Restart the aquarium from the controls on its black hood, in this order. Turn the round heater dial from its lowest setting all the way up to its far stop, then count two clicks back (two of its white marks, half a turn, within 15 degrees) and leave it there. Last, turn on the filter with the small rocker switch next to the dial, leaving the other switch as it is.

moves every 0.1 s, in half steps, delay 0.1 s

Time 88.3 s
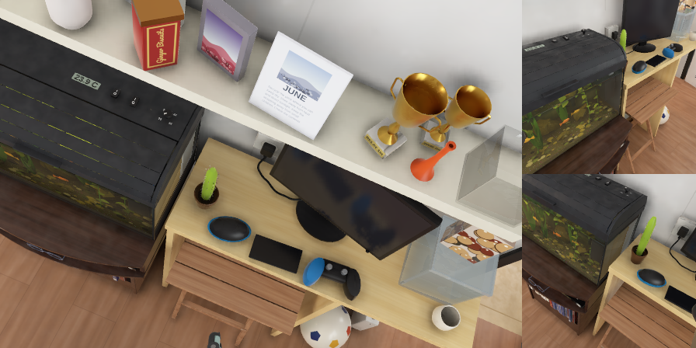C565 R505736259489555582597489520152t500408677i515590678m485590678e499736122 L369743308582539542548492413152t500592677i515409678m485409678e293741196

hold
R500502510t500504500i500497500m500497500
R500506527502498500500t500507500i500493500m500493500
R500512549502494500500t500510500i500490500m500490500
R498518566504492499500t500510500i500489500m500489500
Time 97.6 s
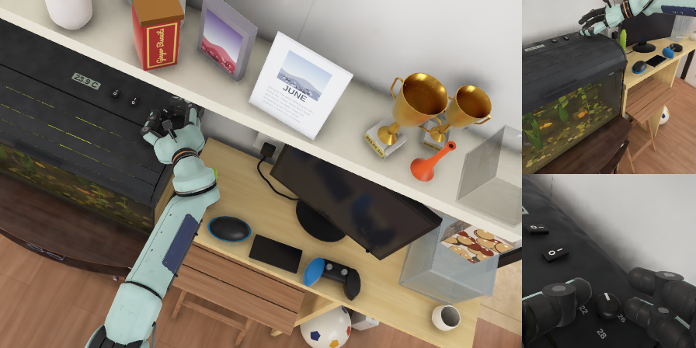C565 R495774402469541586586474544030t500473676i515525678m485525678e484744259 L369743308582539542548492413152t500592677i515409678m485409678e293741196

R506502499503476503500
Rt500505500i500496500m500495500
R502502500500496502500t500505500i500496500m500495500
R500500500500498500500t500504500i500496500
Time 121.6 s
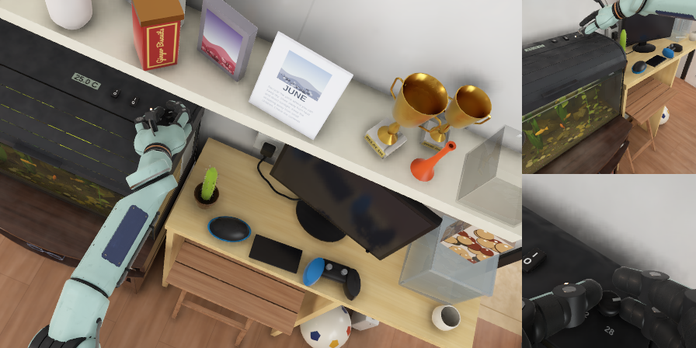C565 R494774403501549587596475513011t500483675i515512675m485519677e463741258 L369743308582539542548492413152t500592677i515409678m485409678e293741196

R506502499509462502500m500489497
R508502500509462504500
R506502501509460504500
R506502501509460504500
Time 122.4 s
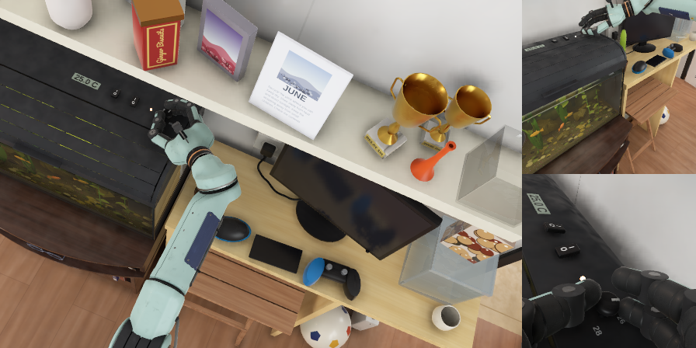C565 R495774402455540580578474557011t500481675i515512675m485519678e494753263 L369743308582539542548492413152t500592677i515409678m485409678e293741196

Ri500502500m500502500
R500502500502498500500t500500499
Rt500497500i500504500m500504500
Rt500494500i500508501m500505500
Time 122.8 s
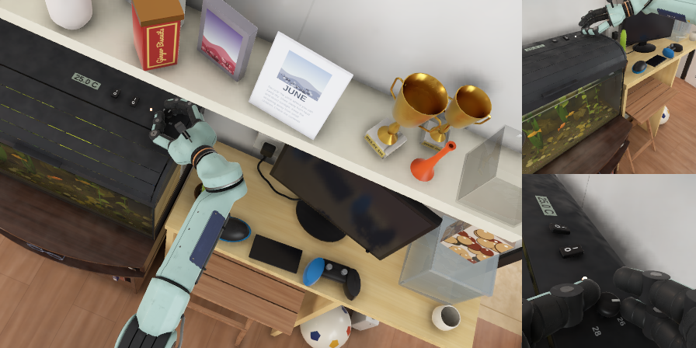C565 R495774402451539578576474560014t500480675i515513675m485521678e496758266 L369743308582539542548492413152t500592677i515409678m485409678e293741196

Rt500492501i500509502m500504500
Ri500508502
R500500500500504500500t500498501i500506502
R498500500498512500500
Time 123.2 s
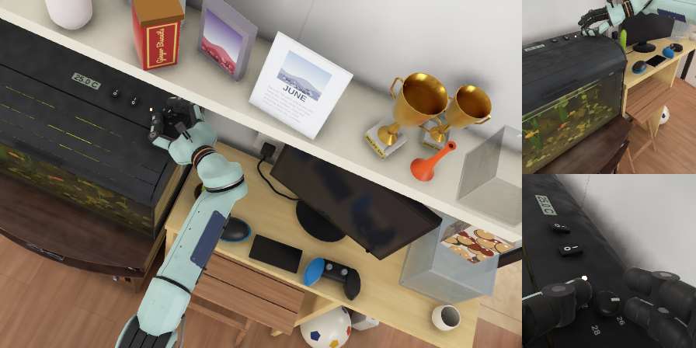C565 R496775402451539578576474560028t500473676i515522677m485525678e497758266 L369743308582539542548492413152t500592677i515409678m485409678e293741196

R496498499498520500500
R495498497498528499500
R495500497495534497500e439440469
R496498499491536496500i500501500
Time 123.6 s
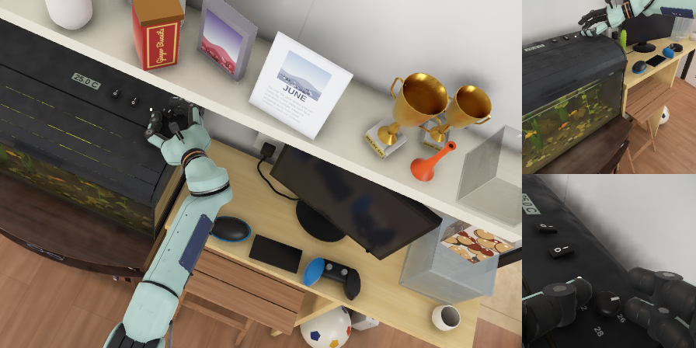C565 R495775402465540585585475547029t500473676i515525678m485525678e491748261 L369743308582539542548492413152t500592677i515409678m485409678e293741196

R494498501491536496500
R496498501491534496500
R496498499491534498500
R496498501491536498500
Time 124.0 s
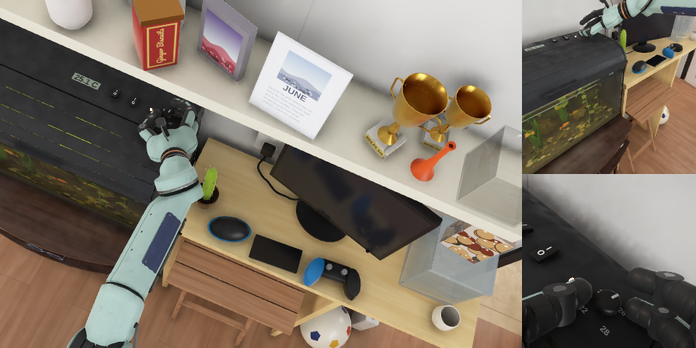C565 R495775402487546588594476526029t500473676i515525678m485525678e477741257 L369743308582540542548492413152t500592677i515409678m485409678e293741196

R494498501493538498500
R495498503496536499500
R494498501500536498500
R496500501501536498500
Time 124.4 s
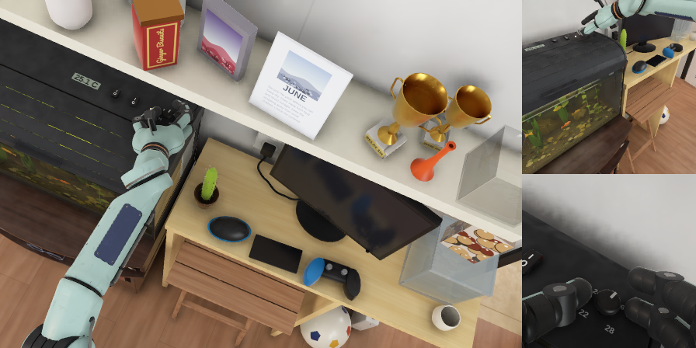C565 R495775403510550586597477502029t500473676i515526678m485525678e460742258 L369743308582539542548492413152t500592677i515409678m485409678e293741196

R494500501503536497500
R494500501507536496500
R494500501509534496500t500503500i500497500m500497500
R494500501507528496500t500505500i500496500m500496500
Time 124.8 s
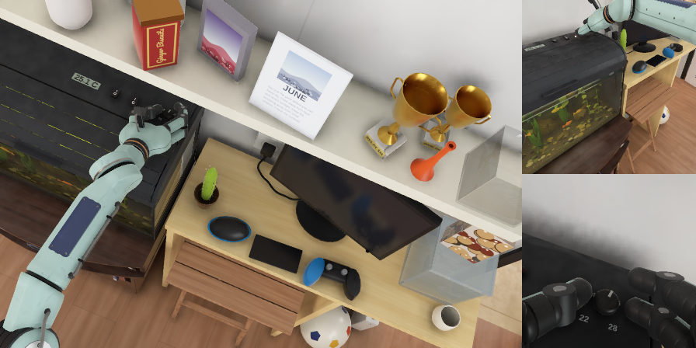C565 R495774402533547582594476476029t500473676i515526678m485525678e443750262 L369743308582540542548492413152t500592677i515409678m485409678e293741196

R497500503505520497500m500496500
R499502502503514497500t500505500i500496500m500496500
Rt500505500i500496500m500496500
R498500500500498500500i500496500m500496500
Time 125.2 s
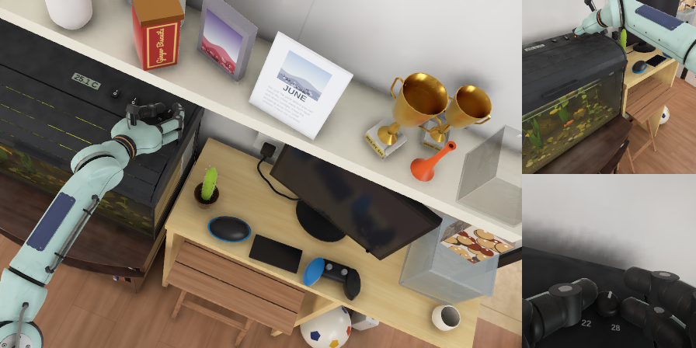C565 R494774403544543579590475463019t500479677i515521678m485521678e435760265 L369743308582540542548492413152t500592677i515409678m485409678e293741196

R502500500498492500500t500501500i500499500m500499500
R504500499496484501500t500503499i500499500m500497499
R504500499493476504500t500507497i500497499m500495498
R506500499493470504500t500510496i500494498m500492497
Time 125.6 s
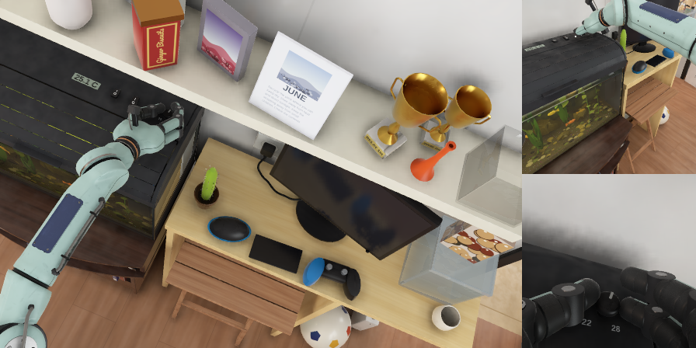C565 R494774403537545581593475471016t500481677i515519678m485520678e437757264 L369743308582539542548492413152t500592677i515409678m485409678e293741196

R506500499493466504500t500510496m500492497
R505500497492466502500i500496498m500492497
R505502497496464501500t500510496i500496499m500490497
R506502499499464502500
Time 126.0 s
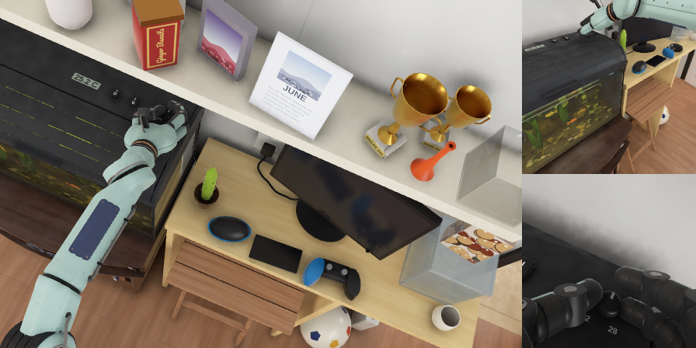C565 R494774403517549585597475495011t500483676i515513676m485520678e451745260 L369743308582539542548492413152t500592677i515409678m485409678e293741196

R508502498500464502500i500498500m500489497e584480490
R508502498504464501500e582488490
R508502498507464502500e585494494
R508504498507464502500
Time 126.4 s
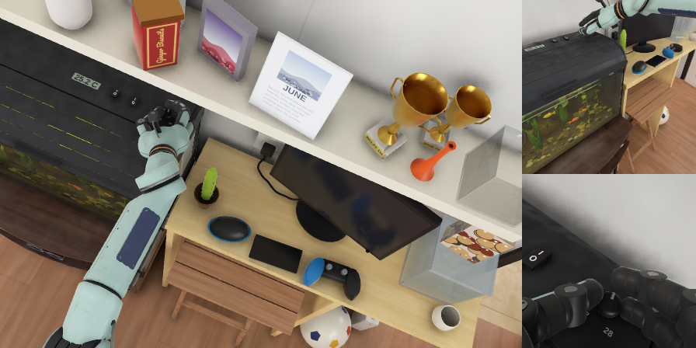C565 R494774403494548588595475520009t500483676i515511675m485520678e468740257 L369743308582539542548492413152t500592677i515409678m485409678e293741196

R508504498509464502500
R508502498509464504500
R508502500507464504500t500508497
R507502502507464502500
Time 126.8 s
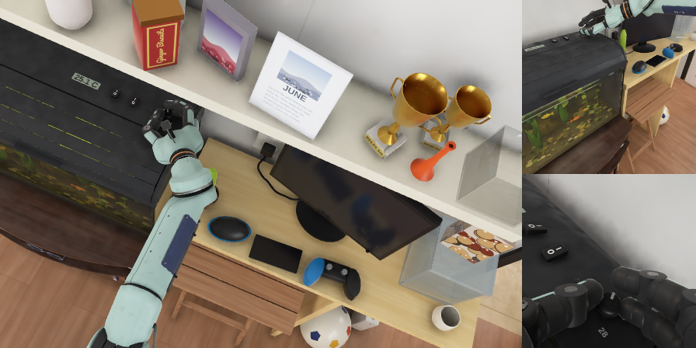C565 R495774402471542586587475542009t500483676i515511675m485520678e484743258 L369743308582539542548492413152t500592677i515409678m485409678e293741196

R507502502505468503500t500504499m500495499
R507502502503474503500t500501500m500501500
R504504501500482502500t500500499i500501500
Rt500500499m500502500
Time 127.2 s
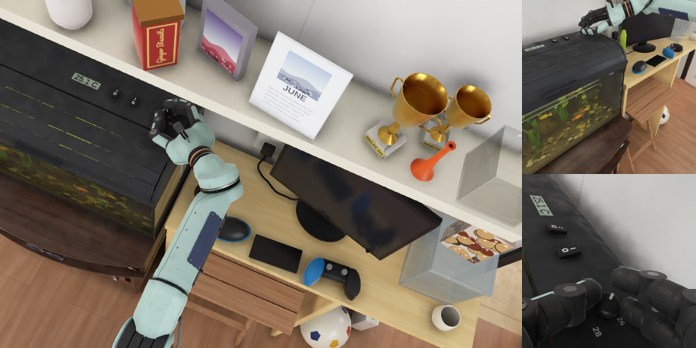C565 R495774402453539579577474558011t500482677i515511675m485520678e495754264 L369743308582539542548492413152t500592677i515409678m485409678e293741196

Rt500500499i500502500
Rt500499500i500502500m500502500
Rt500495500i500506500m500505500
Rt500491501i500510502m500506500
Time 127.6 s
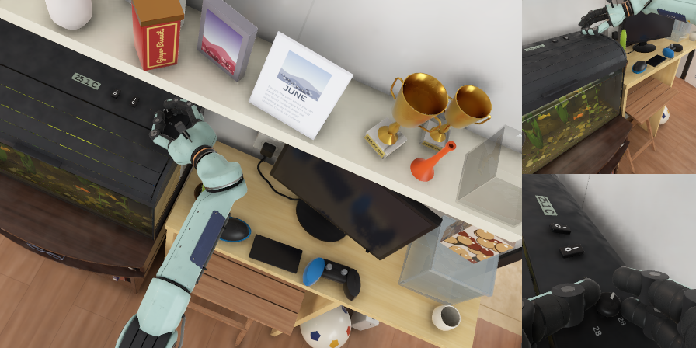C565 R495774402451539578576475560014t500481676i515513675m485522678e497758266 L369743308582539542548492413152t500592677i515409678m485409678e293741196

Rt500491500i500511502m500504500
Rt500495500m500501500
R500496500t500499500i500505501m500499500
R500490500500502500500i500503501
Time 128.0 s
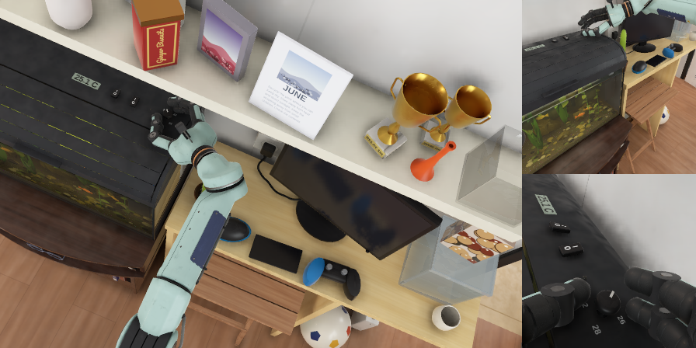C565 R495775402451539578576475560030t500472676i515523677m485527678e497758266 L369743308582539542548492413152t500592677i515409678m485409678e293741196

R496484501499504502500
R488476503497508503500
R479472507495514505500
R462470513492520508500
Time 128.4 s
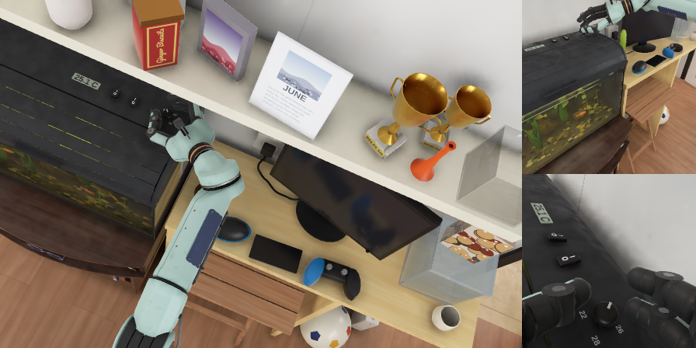C565 R494771403454540580579477557030t500473676i515525678m485526678e495757265 L369743308582539542548492413152t500592677i515409678m485409678e293741196

R447472519490526509500t500501500i500498500m500498500
R440482523488530509500t500504500i500495500m500495500
R438490523488532511500m500495500
R440500523488532511500t500504500i500495500m500495500
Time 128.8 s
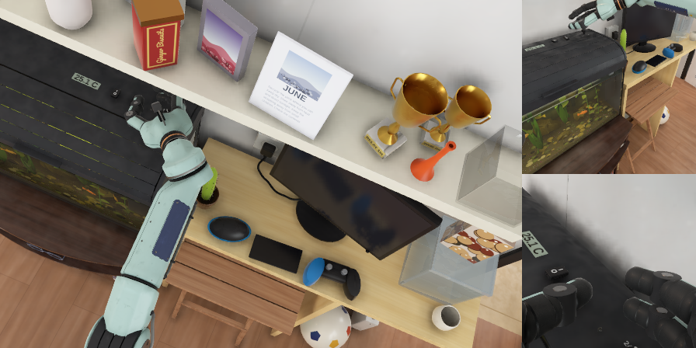C565 R483766407467543584590488542025t500475676i515523678m485523678e484751264 L369743308582539542548492413152t500592677i515409678m485409678e293741196

R444506522488530511500t500504500i500495500m500495500
R455512517490526509500t500504500m500496500
R468516514493522506500t500504500m500497500
R481516507495516505500t500502499m500498499
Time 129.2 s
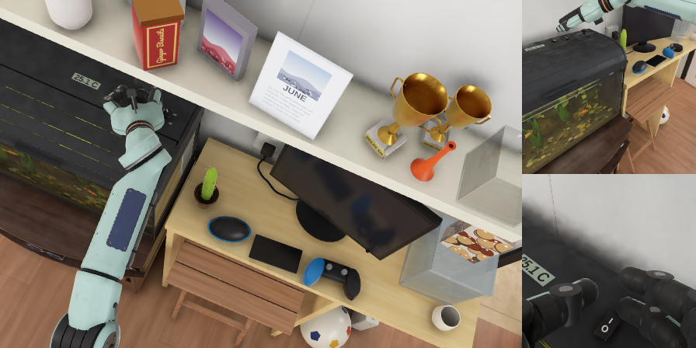C565 R472768411480548585597497524015t500480676i515517678m485518678e470751266 L369743308582539542548492413152t500592677i515409678m485409678e293741196

R490516502497510503500t500505498i500495498m500495498
R498516500t500499500i500500501m500499500
R500514500500502500500t500503499i500497499m500498499
R500512502t500506499i500496499m500496499
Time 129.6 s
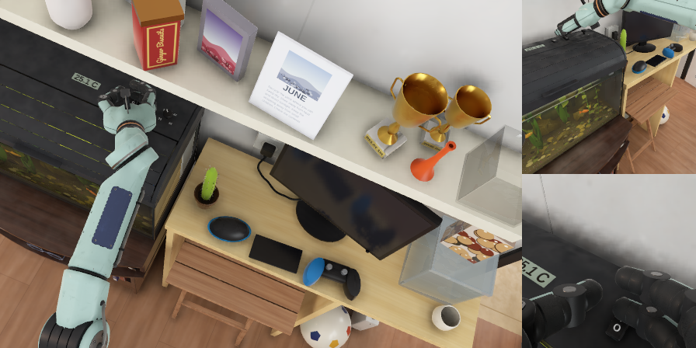C565 R471772412485550585598500517010t500482675i515515678m485515677e465751266 L369743308582539542548492413152t500592677i515409678m485409678e293741196

R500510502t500510497i500493497m500493498
Rt500507498
Rt500495503i500505502m500505502
Rm500508503
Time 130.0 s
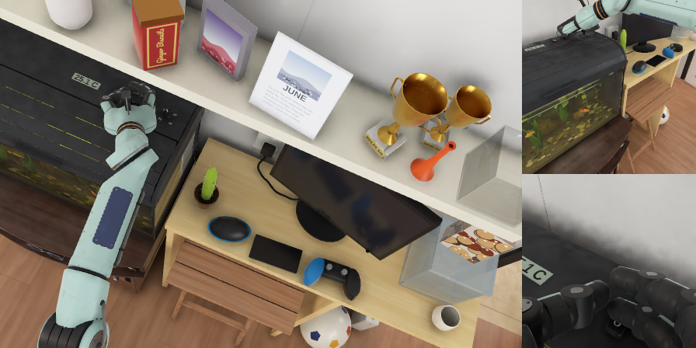C565 R471773412485550586599500517000t500490673i515510675m485510676e465751266 L369743308582539542548492413152t500592677i515409678m485409678e293741196

Rm500509503
R500500500t500497501m500508503
R501492498500502500500i500501500m500507502
R500482492500504500500t500498500i500501500m500506502
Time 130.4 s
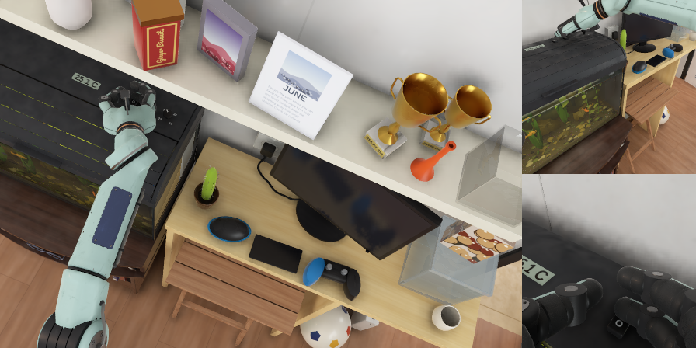C565 R471773412485550586599500517012t500483677i515516678m485517679e464751266 L369743308582539542548492413152t500592677i515409678m485409678e293741196

R498474476500508500500t500495500i500504500m500505500
R498472457500514500500t500492500i500508500m500505499e454448454
R496474441502518500500t500490500i500511500m500507499e441436436
R496480433502520500500t500489500i500512500m500509499e437436429
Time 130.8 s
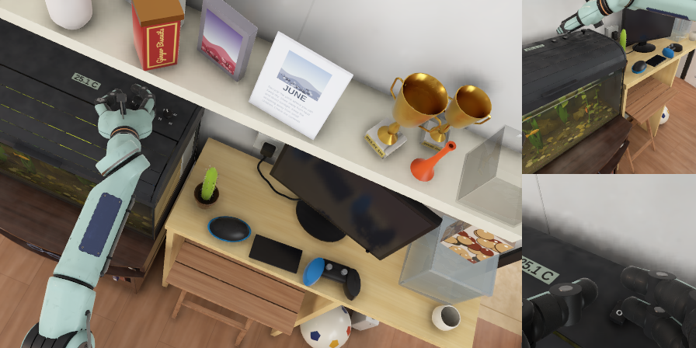C565 R471768406492549587600500510023t500477677i515521678m485523679e459744261 L369743308582539542548492413152t500592677i515409678m485409678e293741196

R496482425500524500500t500488500i500512500m500511500e438440422
R496480417500530500500t500488500i500512500m500511500e437446417
R494480417502530500500t500488500i500512500m500512500e430460422
R495482427502528500500t500488500i500512500m500512500e421482439
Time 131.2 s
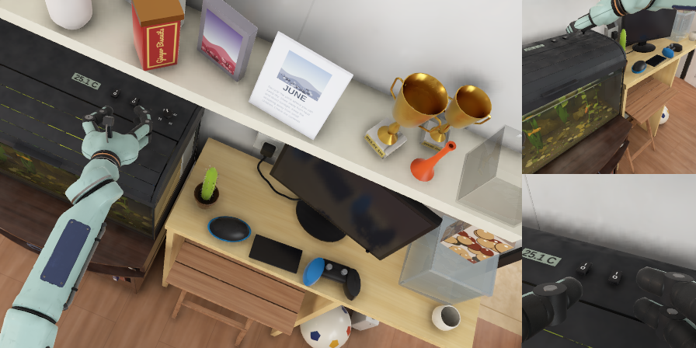C565 R470764389507548588600500491050t500463677i515535678m485535679e447731243 L369743308582539542548492413152t500592677i515409678m485409678e293741196

R497486445500524498500t500489500i500511500m500511500e426498458
R499488463500518498500e441508475
R501490477500512500500
hold
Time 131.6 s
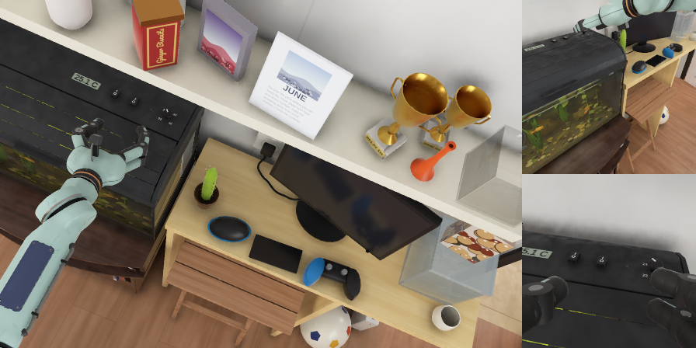C565 R470761378520546586597500477073t500451677i515547678m485547679e434728232 L369743308582539542548492413152t500592677i515409678m485409678e293741196

hold
hold
hold
hold
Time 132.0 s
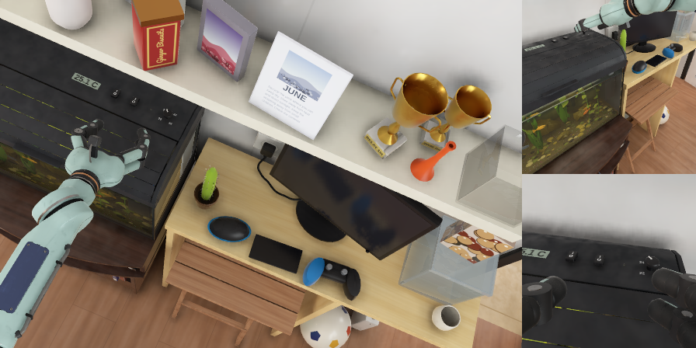C565 R470760378521547586597500476074t500450677i515548678m485547679e432729232 L369743308582539542548492413152t500592677i515409678m485409678e293741196

hold
hold
hold
hold
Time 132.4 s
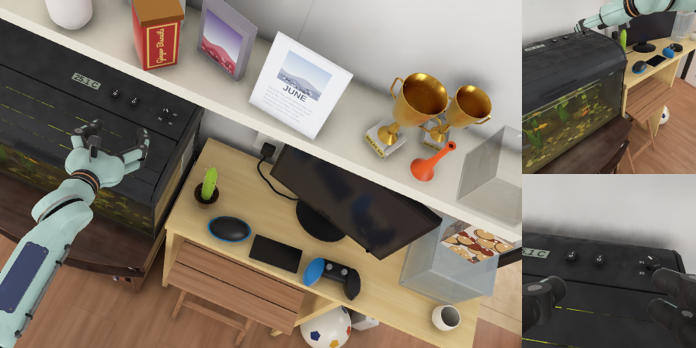C565 R470760378522547586597500475074t500450677i515548678m485547679e431729232 L369743308582539542548492413152t500592677i515409678m485409678e293741196

hold
hold
hold
hold
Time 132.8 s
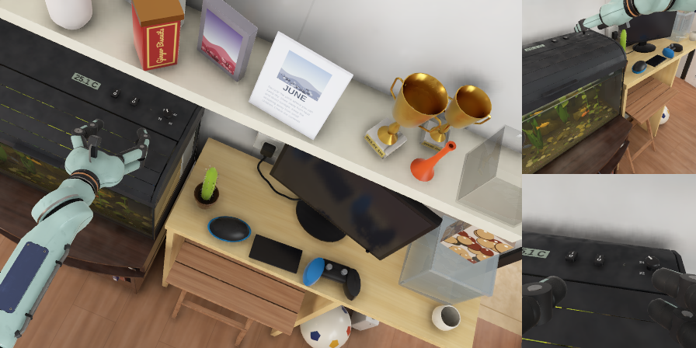C565 R470760378522547586597500476074t500450677i515548678m485547679e431729232 L369743308582539542548492413152t500592677i515409678m485409678e293741196

hold
hold
hold
hold
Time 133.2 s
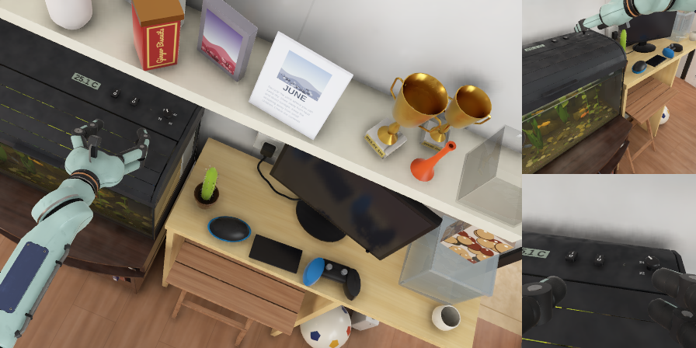C565 R470760378522547586597500476074t500450677i515548678m485547679e431729232 L369743308582539542548492413152t500592677i515409678m485409678e293741196

done
